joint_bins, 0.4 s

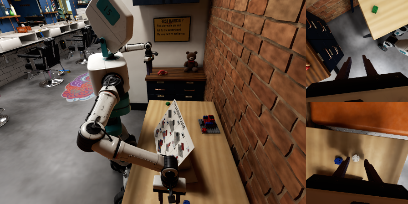R joints 96 114 -122 93 -94 64 -84, 189 -641 41, 0 0 -100, -90 43 0, 58. L joints 88 78 -84 98 90 -95 -22, 420 460 219, 0 0 -100, -66 -75 0, 44. Torso joints 350. Base. Camera 43 -997 819, 22 82 -53, 96 -29 -5

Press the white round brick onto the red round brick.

129 124 123 122 131 124 126 115 128 128 128 128 128 128 128 88 128 128 128 128
